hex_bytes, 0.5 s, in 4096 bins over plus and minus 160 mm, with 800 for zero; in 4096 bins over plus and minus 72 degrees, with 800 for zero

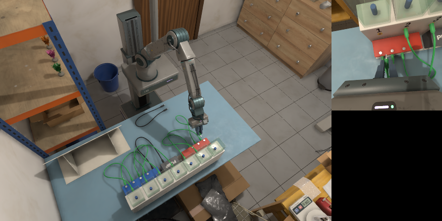R 226 1135 561, 17 91 -37, -90 0 -43, 11. Base. Camera 1266, 2 84 53, 100 -2 0

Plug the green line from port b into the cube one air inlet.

9F878B99E82A80F790FFF800800800
